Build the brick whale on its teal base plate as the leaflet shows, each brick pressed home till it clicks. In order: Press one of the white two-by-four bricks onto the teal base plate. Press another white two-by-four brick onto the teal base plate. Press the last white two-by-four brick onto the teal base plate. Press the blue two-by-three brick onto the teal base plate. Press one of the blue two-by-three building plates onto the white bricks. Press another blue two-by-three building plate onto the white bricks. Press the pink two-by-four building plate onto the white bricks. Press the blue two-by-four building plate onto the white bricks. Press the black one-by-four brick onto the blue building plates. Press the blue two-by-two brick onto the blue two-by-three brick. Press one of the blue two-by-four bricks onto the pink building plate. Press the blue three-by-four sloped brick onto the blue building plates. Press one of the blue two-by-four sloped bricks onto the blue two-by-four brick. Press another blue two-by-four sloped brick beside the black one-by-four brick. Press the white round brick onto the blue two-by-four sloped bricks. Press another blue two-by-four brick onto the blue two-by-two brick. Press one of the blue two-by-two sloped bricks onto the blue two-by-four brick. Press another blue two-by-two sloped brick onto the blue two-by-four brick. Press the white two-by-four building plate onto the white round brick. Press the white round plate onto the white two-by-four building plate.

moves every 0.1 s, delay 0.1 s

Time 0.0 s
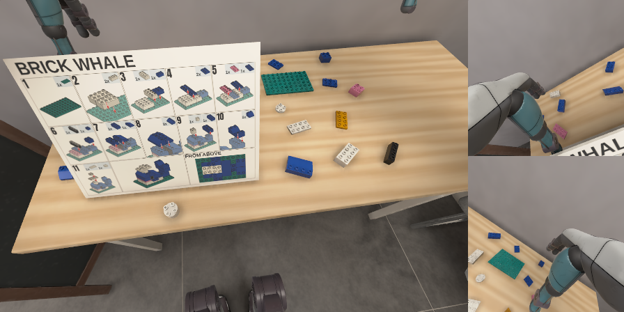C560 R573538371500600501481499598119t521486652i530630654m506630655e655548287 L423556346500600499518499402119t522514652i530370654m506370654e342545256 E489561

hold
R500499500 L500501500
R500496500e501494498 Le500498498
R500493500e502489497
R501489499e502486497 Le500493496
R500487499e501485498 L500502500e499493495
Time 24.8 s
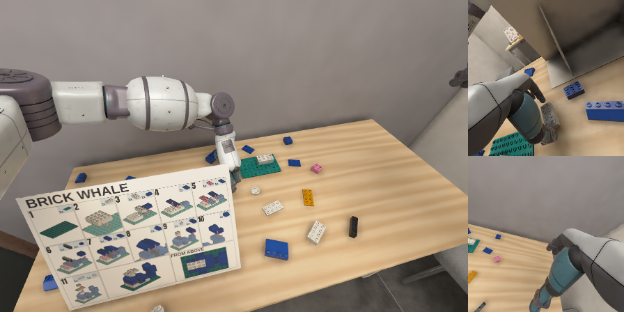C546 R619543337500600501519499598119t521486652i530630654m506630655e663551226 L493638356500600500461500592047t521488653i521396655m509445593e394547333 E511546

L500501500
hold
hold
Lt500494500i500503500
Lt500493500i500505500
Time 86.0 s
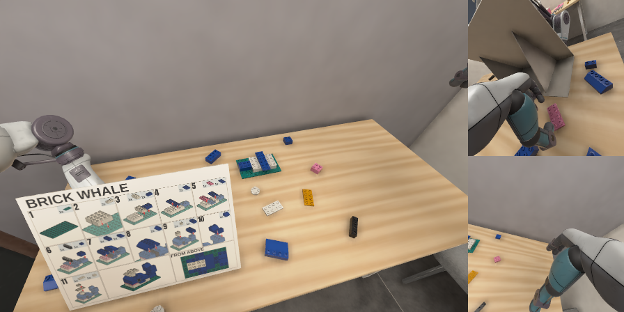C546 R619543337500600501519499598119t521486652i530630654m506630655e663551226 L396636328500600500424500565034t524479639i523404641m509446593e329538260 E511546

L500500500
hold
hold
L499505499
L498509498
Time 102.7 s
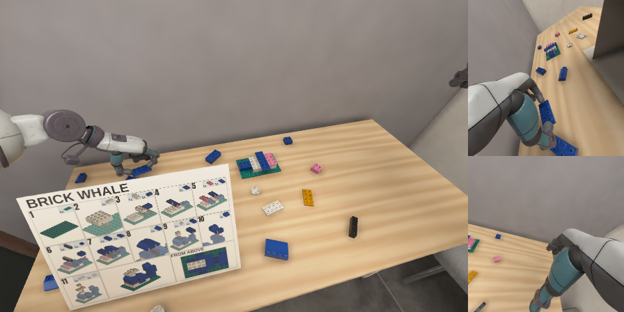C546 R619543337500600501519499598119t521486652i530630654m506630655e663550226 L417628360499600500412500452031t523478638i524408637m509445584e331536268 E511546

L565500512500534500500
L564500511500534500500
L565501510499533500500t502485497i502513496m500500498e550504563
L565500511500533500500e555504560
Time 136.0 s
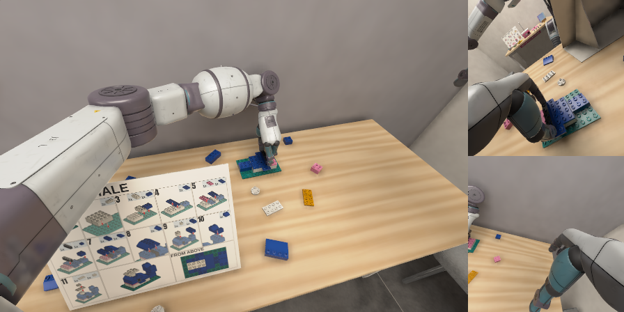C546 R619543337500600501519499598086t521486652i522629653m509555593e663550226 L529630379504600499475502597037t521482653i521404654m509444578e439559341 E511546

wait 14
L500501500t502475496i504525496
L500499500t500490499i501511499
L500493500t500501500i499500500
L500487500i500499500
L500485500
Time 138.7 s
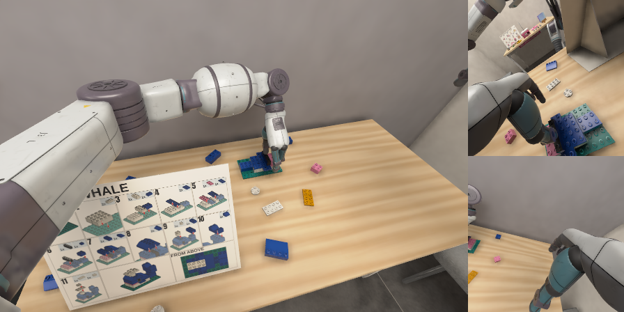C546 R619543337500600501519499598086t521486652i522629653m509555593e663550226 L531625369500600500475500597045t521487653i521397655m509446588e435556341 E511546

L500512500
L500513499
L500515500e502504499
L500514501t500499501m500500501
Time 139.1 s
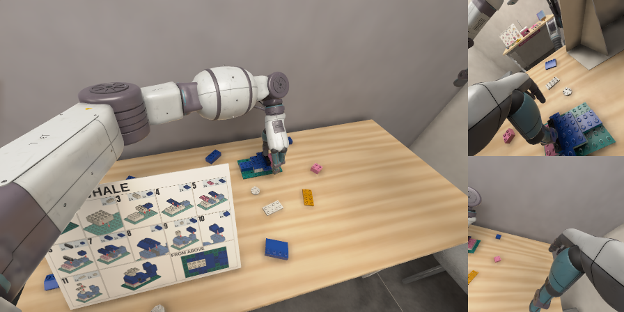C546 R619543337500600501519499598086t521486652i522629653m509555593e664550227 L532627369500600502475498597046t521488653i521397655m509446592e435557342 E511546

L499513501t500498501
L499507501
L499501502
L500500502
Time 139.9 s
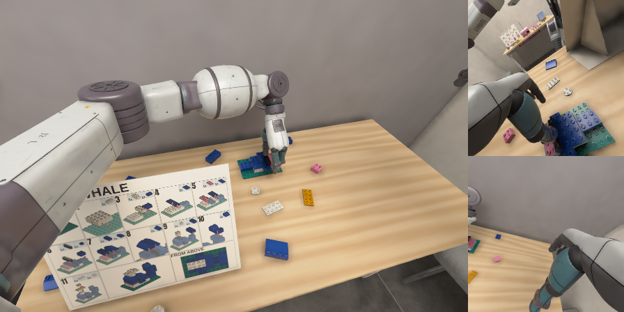C546 R619543337500600501519499598086t521486652i522629653m509555593e664550226 L532627369500600501475499597045t522487654i521397655m509446593e435556341 E511546

hold
hold
hold
hold
Lt499500499
hold
hold
hold
hold
Lt499499500
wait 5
Lt499499501
hold
Lt498499501
hold
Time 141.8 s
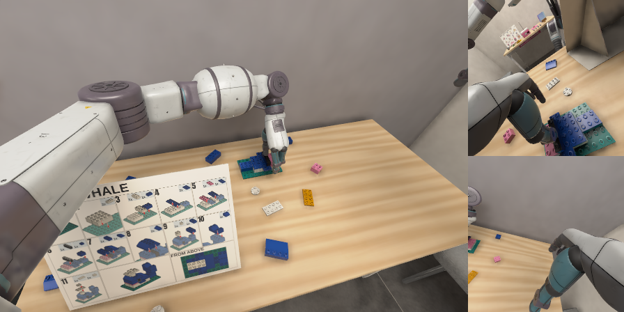C546 R619543337500600501519499598086t521486652i522629653m509555593e664550226 L532627369500600500475500597045t521487653i521397655m509446593e435556341 E511546

hold
L500502500t499499499
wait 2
Lt500499500
hold
Lt501500500
hold
Lt502500500
L500496501
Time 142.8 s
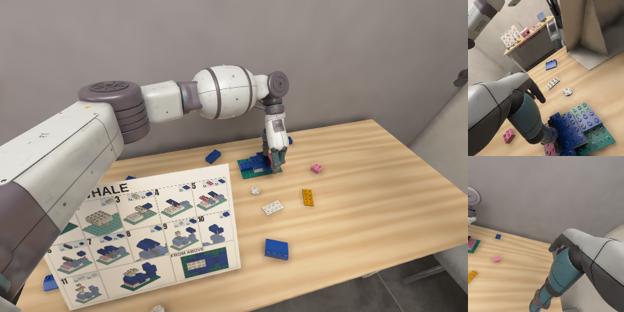C546 R619543337500600501519499598086t521486652i522629653m509555593e663550226 L532627369500600500475500597045t521487653i521397655m509446593e435556341 E511546

L501489502499498500500t502498501
L505485508500492500500t499495500i500504500
L509487515500485500500t499492500i500507500
L514491524500478500500t498490500i500510500e503495501
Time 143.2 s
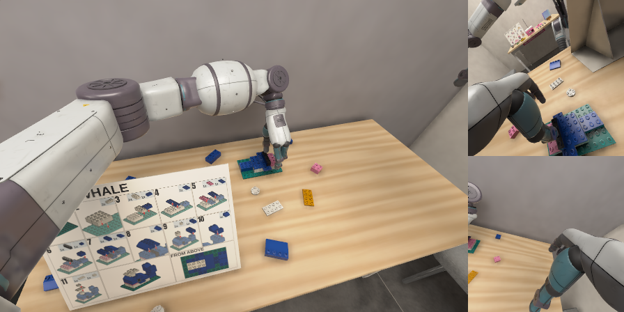C546 R619543337500600501519499598086t521486652i522629653m509555593e663550226 L532623370500600500470500595043t523485653i521398655m509446593e435555341 E511546

L519497531500470500500t499489500i501511500e504496501
L522499536500466500500t500498500i501503500m500500499e504499500
L522501537500464499500t501489498i502512498m500500497e502501500
L522501537501464499500t500501500i500502500m500499500e501499500
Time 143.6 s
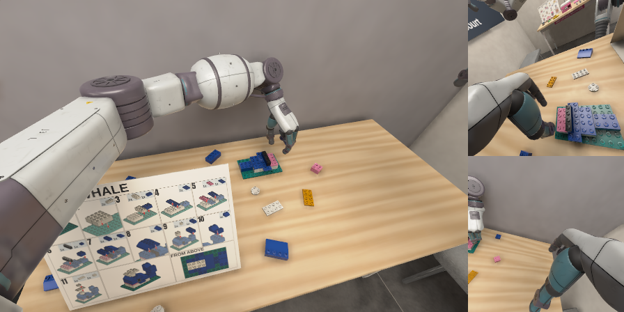C546 R619543337500600501519499598086t521486652i522629653m509555593e663550226 L541621384499600499430500571027t522475653i522409655m509446593e437554342 E511546

L522500537501464499500t500498500i500502500m500500501e502497501
L523500536501464499500t500494499i500506499m499500500e503496501
L522500535501466499500t500500501i500499500m500500501e504495500
L520501531502470499500t500496500i500503500m500500499e506494501
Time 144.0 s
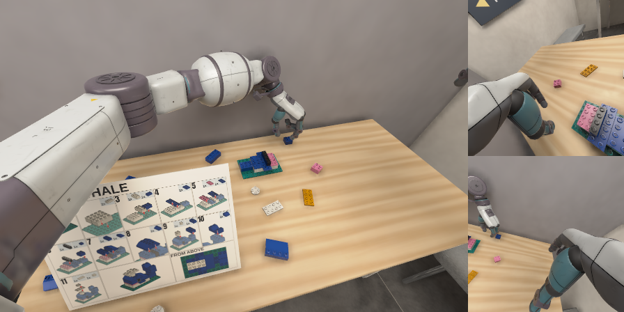C546 R619543337500600501519499598086t521486652i522629653m509555593e663550226 L551621400499600498403500525017t522469652i523416654m508446592e440552342 E511546

L516506526502474499500t499504501i499496501m500500501e507495501
L513515521502479499500t500502500e508500500
L511523517502483499500
L508526512501488500500
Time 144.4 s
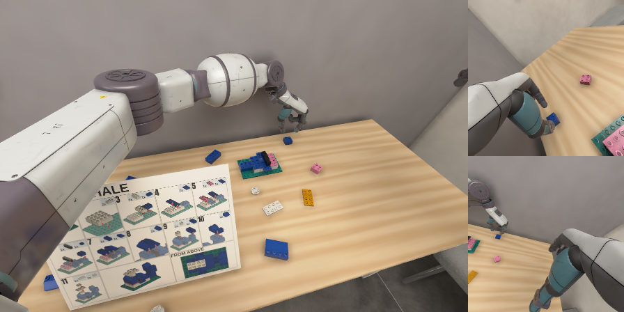C546 R619543337500600501519499598086t521486652i522629653m509555593e663550226 L557624410500600499400500493021t521471653i522413655m509446593e445551342 E511546

L504519508501492500500
L503510504
hold
hold
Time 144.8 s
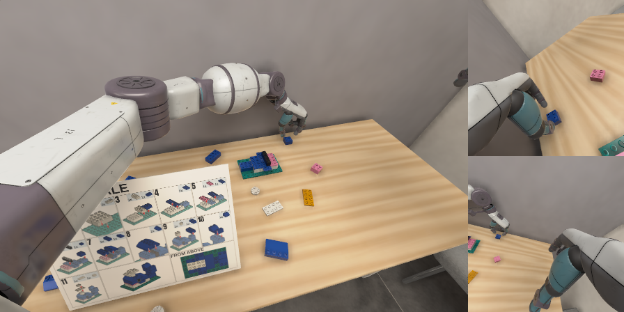C546 R619543337500600501519499598086t521486652i522629653m509555593e663550226 L560632414500600500402500480022t521472653i522413655m508446593e448554342 E511546

hold
hold
L500501500
L500501500500499500500
hold
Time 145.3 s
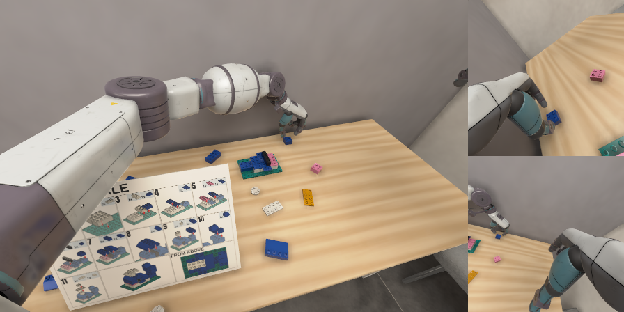C546 R619543337500600501519499598086t521486652i522629653m509555593e663550226 L560632414500600500402500480022t521472653i522413655m508446593e448554342 E511546

L499505499500500500500
L498511498500501500500
L498515498
L499514500
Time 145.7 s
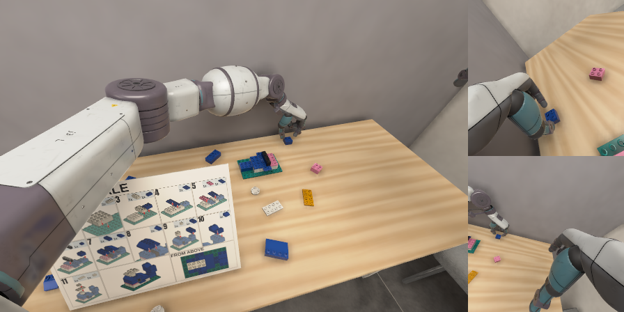C546 R619543337500600501519499598086t521486652i522629653m509555593e663550226 L559634413500600500402500480022t521472653i522413655m508446593e448556342 E511546

L500511500
L500508500e503502500
L500505500
hold
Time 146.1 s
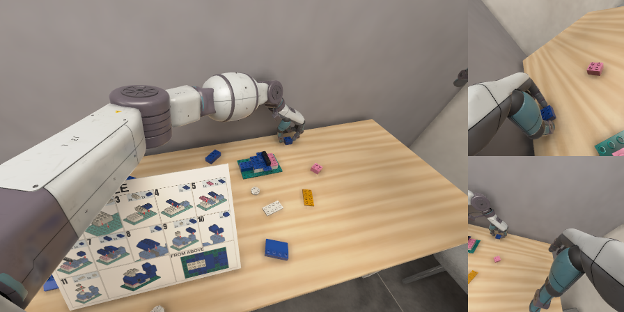C546 R619543337500600501519499598086t521486652i522629653m509555593e663550226 L559639413500600500402500480022t521472653i522413655m508446593e449559341 E511546

hold
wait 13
Lt500498500i500501500
Lt500495500i501504500
Lt500495500
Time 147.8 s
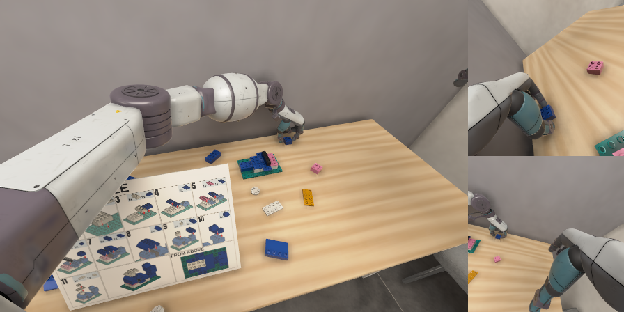C546 R619543337500600501519499598086t521486652i522629653m509555593e663550226 L559640413500600500402500480021t521471653i522413655m508446593e449559341 E511546

Lt500495500i501504500
Lt500496500i500504500
Lt500499500i500504500
Lt500494499i500506499m500500499
Lt501486496i502514496m500500496
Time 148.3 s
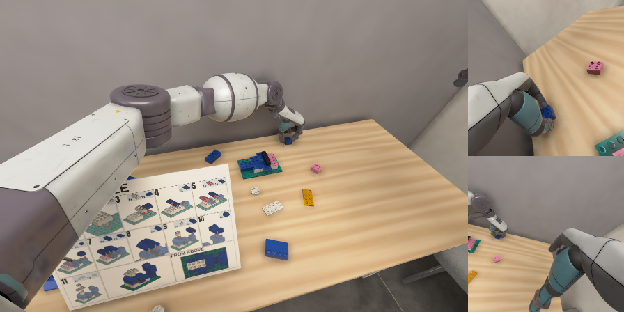C546 R619543337500600501519499598086t521486652i522629653m509555593e663550226 L559640413500600500402500480015t522467654i523417655m508446593e449559341 E511546

L500499500t502478493i503520493
L500492500m500500496
L500483500t502478494i503521494m500500496
L496470497500503500500m500500496
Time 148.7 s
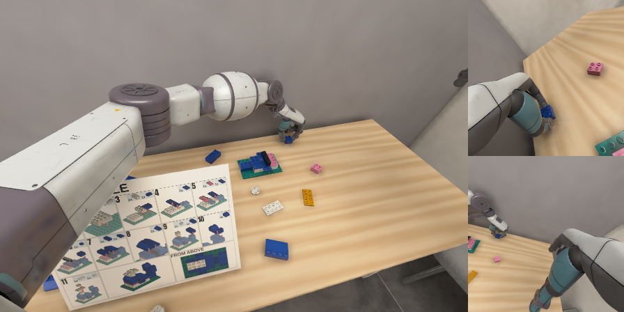C546 R619543337500600501519499598086t521486652i522629653m509555593e663550226 L559639413500600500402500480012t522464653i523419654m509446589e448558341 E511546

L491459493500508500500m500500496e484479504
L482460486500516500500e478483503
L473471479499524500500m500500496e475493500
L464486473499531500500e475504499
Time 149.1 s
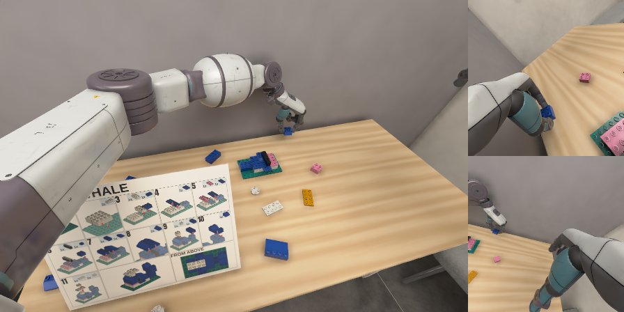C546 R619543337500600501519499598086t521486652i522629653m509555593e663550226 L553622409500600501400500497012t521464653i523418655m509446584e441551343 E511546

L460495470499535500500m500500496e477507498
L458500468499537501500e480507497
L458500467499537501500m500499498e482504497
L459500467498537501500e485501497
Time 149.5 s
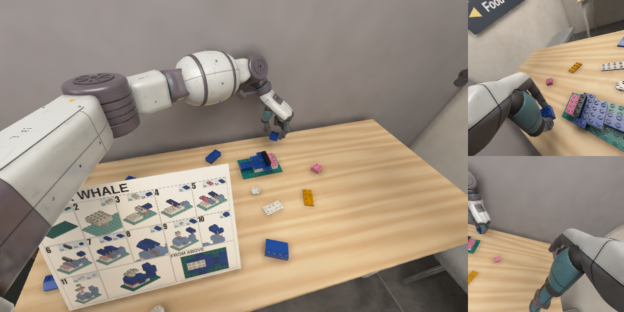C546 R619543337500600501519499598086t521486652i522629653m509555593e664550226 L536620396500600502411500546012t521464653i523418655m509446579e430552341 E511546

L460501468498536501500e488501498
L462501470498534501500e488500498
L466501473498531501500e489499498
L471503477499526502500e492499499
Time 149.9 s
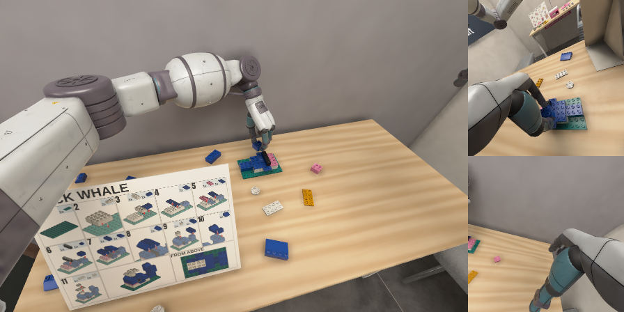C546 R619543337500600501519499598086t521486652i522629653m509555593e663550226 L519620383501600501445500584012t521464653i523418655m509445579e422553340 E511546

L476507481499521502500e494501499
L481516485499516501500e496505499
L486524489499512501500
L492522494499508501500
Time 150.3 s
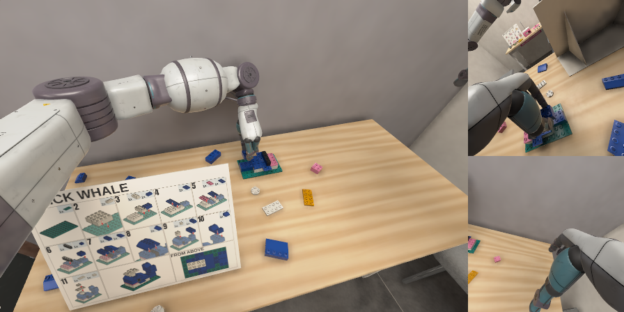C546 R619543337500600501519499598086t521486652i522629653m509555593e663550226 L510624375501600501471500596012t521464653i523418655m509445579e417553339 E511546

L496516497499504501500
L499508499
L500504499
hold
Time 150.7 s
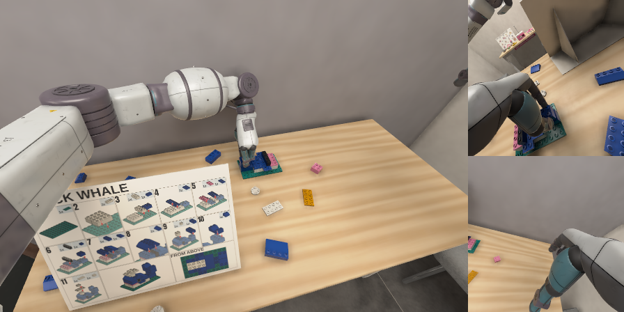C546 R619543337500600501519499598086t521486652i522629653m509555593e663550226 L508630374500600500477500597012t521464653i523418655m509445579e418557339 E511546

hold
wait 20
L500501500499500500500
L500502500499499500500
L500503500499498500500
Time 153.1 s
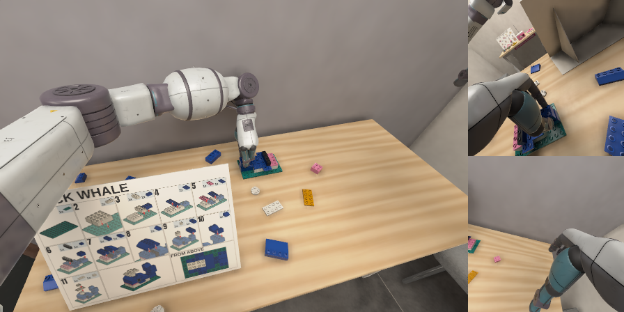C546 R619543337500600501519499598086t521486652i522629653m509555593e663550226 L508630374500600499476501597012t521464653i523418655m509445579e418557339 E511546

L500503501
L500504500
L500504500
L500504500
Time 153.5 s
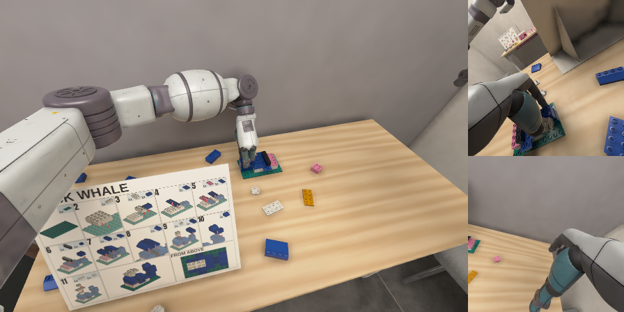C546 R619543337500600501519499598086t521486652i522629653m509555593e664550226 L508632374500600498475502597012t521464653i523418655m509445579e419558339 E511546

hold
hold
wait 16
L500506500t503477493i504524492
L500510500t503475492i504526491
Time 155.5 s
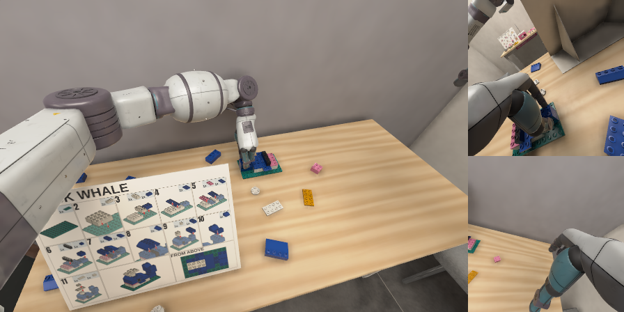C546 R619543337500600501519499598086t521486652i522629653m509555593e663550226 L508632374500600498475502597012t521464653i523418655m509445579e419559339 E511546

L500512500
L500511500
L499512500
Le501501500
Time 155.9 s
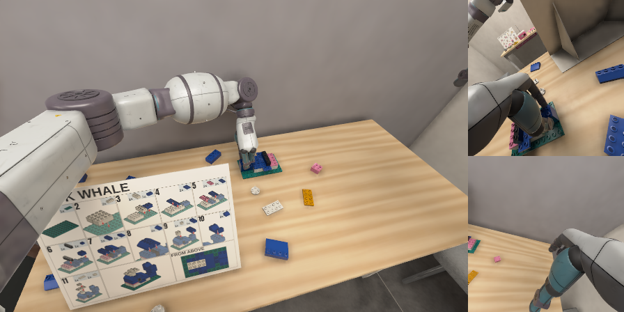C546 R619543337500600501519499598086t521486652i522629653m509555593e664550227 L508634374500600499475501597012t521464653i523419654m509445579e419560339 E511546

L500510500499500500500
L500508500
hold
hold
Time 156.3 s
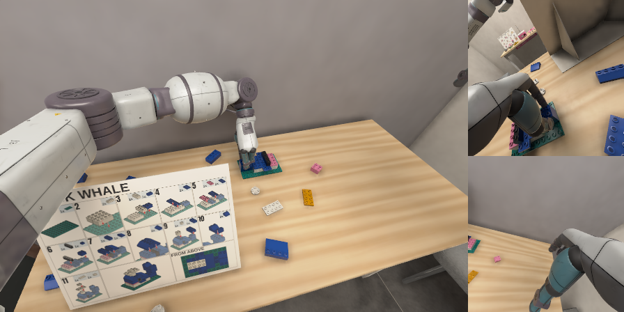C546 R619543337500600501519499598086t521486652i522629653m509555593e664550227 L508634374500600498475502597012t521464653i523419654m509445579e419559339 E511546

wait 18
L500507500
L500504500t503473491
L500501500t502479494i503520494
L500501500t501493499i501507499
L500501500t500501500i500500499
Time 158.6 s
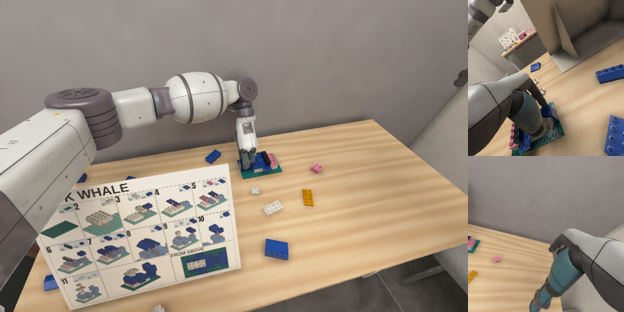C546 R619543337500600501519499598086t521486652i522629653m509555593e664550226 L508633374500600498475502597012t521464653i523419654m509445579e419559339 E511546

Li500500499
Lt500501500i500500499
Li500499500
Lt500502500i499498501
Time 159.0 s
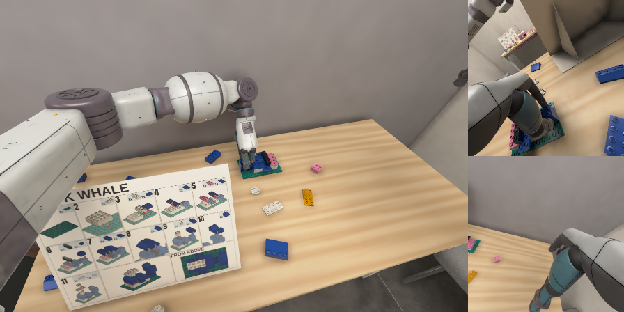C546 R619543337500600501519499598086t521486652i522629653m509555593e663550226 L508634374500600498475502597016t521467653i523417654m509445579e419559338 E511546

Lt500503499i499498500
hold
Lt500502500i500499500m500501505
L500499500m500502509
L500492500m500501510
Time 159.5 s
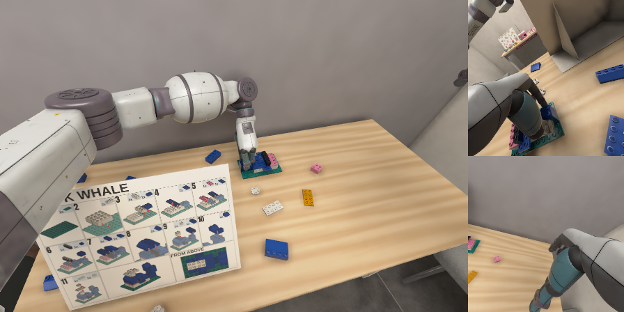C546 R619543337500600501519499598086t521486652i522629653m509555593e663550226 L508634374500600498475502597019t521470652i523415654m509445580e419559338 E511546

L499483500500499500500t501503500i500497500m500500508
L497476502500494500500t500506500i499494500m500500503
L495474503500488500500t500509500i499491500m500500503e482487498
L490482505500480500500t500511500i499489500m500499502e473490495
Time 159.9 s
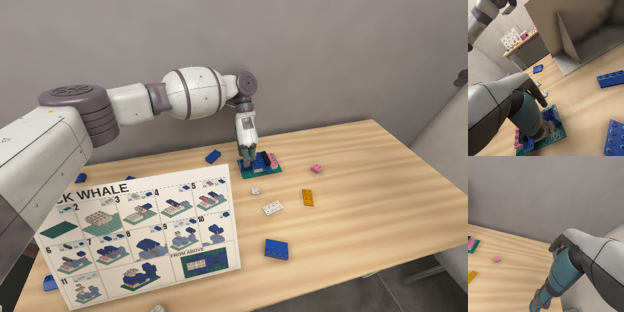C546 R619543337500600501519499598086t521486652i522629653m509555593e663550226 L508629374500600498473502596022t521472653i523412655m509446590e416557338 E511546

L486493506500473500500t500511500i499489500e464497490
L483499508500468499500t501509500i500491500e458501486
L482500509500465499500i500495500e455500483
L482500509500464499500t500503500e455500481
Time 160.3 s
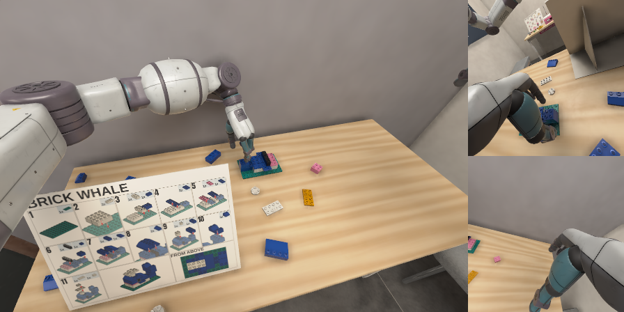C546 R619543337500600501519499598086t521486652i522629653m509555593e663550226 L504622376500600498443501582041t521484653i521399655m509446592e403554335 E511546

L482501508501463499500e456497480
L482501508501463499500e457494479
L482500509501464499500e461492479
L482500509500464499500e464490479
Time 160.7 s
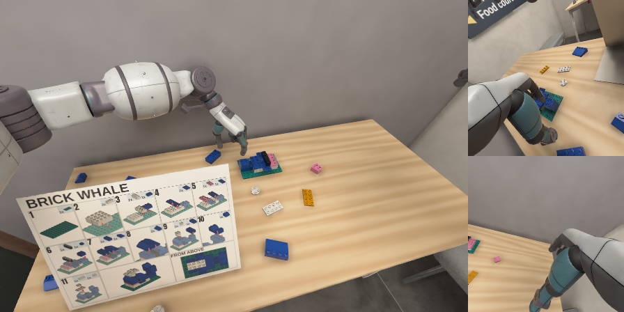C546 R619543337500600501519499598086t521486652i522629653m509555593e664550226 L496623380500600499409500541047t521488653i521396655m509445592e384552327 E511546

L482499509500464499500
L483501508501464500500
L484501508501465500500
L484500507501466500500
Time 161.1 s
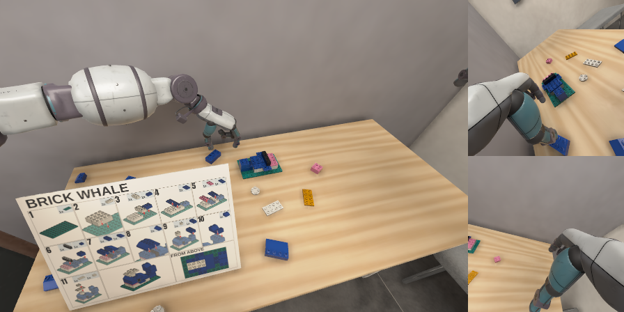C546 R619543337500600501519499598086t521486652i522629653m509555593e664550226 L488622384500600500402500482047t521488653i521396655m509445592e371547319 E511546

L485500507501468500500e485489489
L487502507501472500500e491493493
L488505506501476500500e493500494
L490514505501480500500e496506496
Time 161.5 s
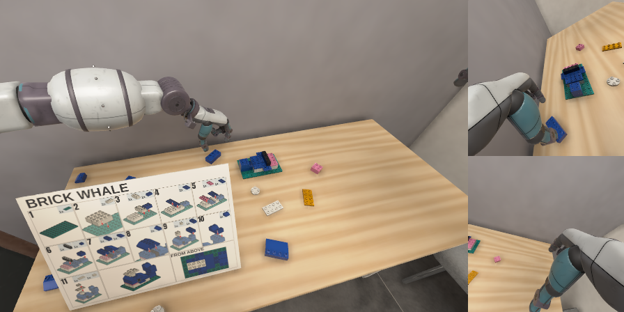C546 R619543337500600501519499598086t521486652i522629653m509555593e664550226 L482622387500600500420500439047t521488653i521396655m509445592e365543315 E511546

L493522503500484500500
L495521502500489500500
L497516502501494501500
L499509501501497501500
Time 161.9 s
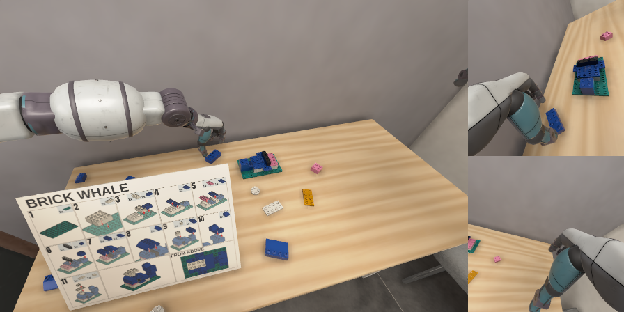C546 R619543337500600501519499598086t521486652i522629653m509555593e663550226 L478630389500600500438500422047t521488653i521396655m509445592e364546313 E511546

hold
hold
hold
hold
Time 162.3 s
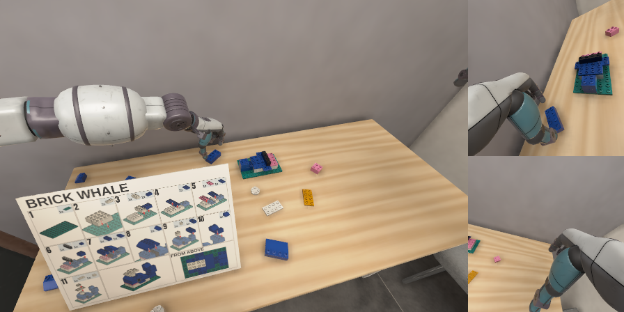C546 R619543337500600501519499598086t521486652i522629653m509555593e663550226 L478632389499600500440500420047t521488653i521396655m509445592e365548314 E511546

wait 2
L499502499
L498505498
L498506497499500499500
L499507497
L499510499
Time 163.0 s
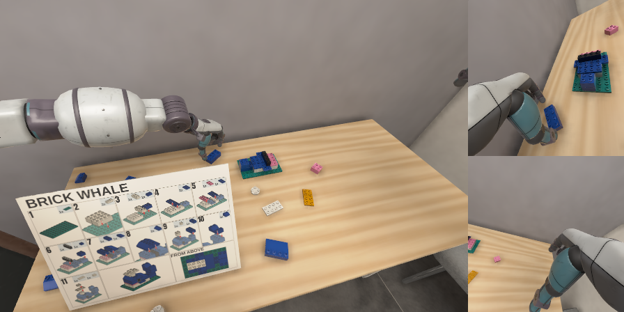C546 R619543337500600501519499598086t521486652i522629653m509555593e663550226 L477633389499600500440500420047t521488653i521396655m509445592e364548313 E511546

L500513500
L500513500
L500510500
hold
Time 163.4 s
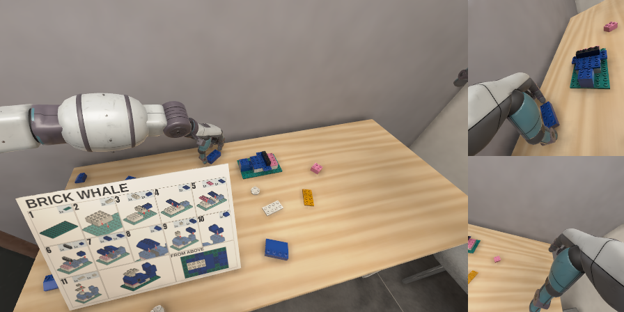C546 R619543337500600501519499598086t521486652i522629653m509555593e663550226 L477638388500600499440500420047t521488653i521396655m509445592e365551313 E511546

L500501500
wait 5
Lt500495500i500503500
Lt500493500i500505500
Li500505500
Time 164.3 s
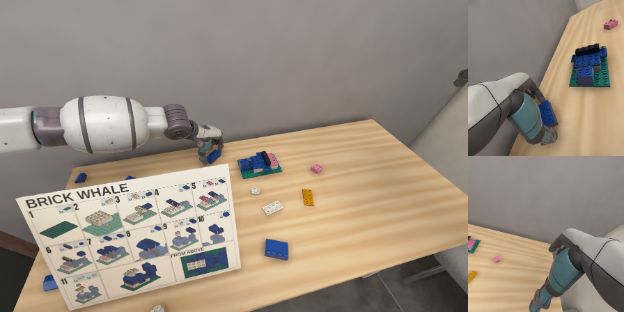C546 R619543337500600501519499598086t521486652i522629653m509555593e663550226 L477640388500600500440500420046t521488653i521397655m509445592e365551313 E511546

Lt500495500i500505500
Lt500501500i500501500
Lt501491499i501510499m500500499
Lt502480497i503520497m500501496
Lt502471495i504528495
L500495500m500500496
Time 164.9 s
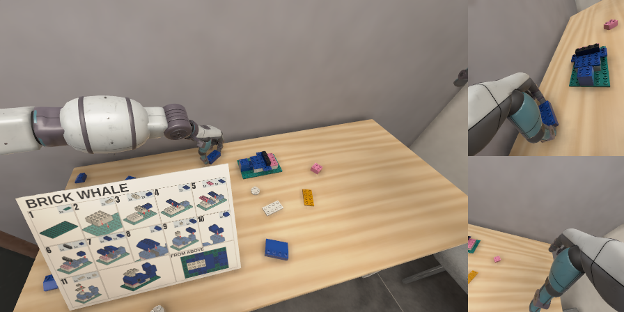C546 R619543337500600501519499598086t521486652i522629653m509555593e663550226 L477640388500600500440500420037t521481653i522403654m509446591e365551313 E511546

L500487500500501500500t502471495i503528495m500500496e498491500
L503475500500504500500m500500496e498485501
L508463499500508500500m500500496e499481502
L515461498500515500500e503480505
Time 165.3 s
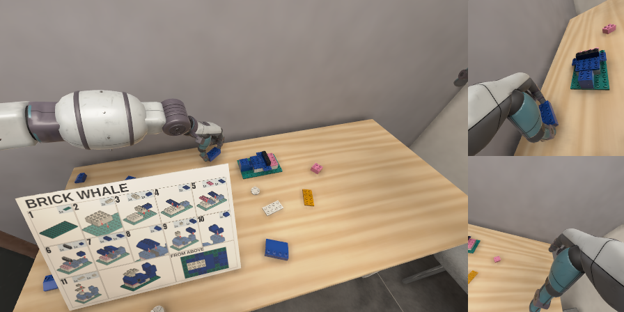C546 R619543337500600501519499598086t521486652i522629653m509555593e664550226 L477634388500600500438500422036t521480653i521403654m509446586e364548313 E511546

L522467497500523500500m500500496
L528480497500530500500
L531491497500533500500m500499497
L532499497499534500500
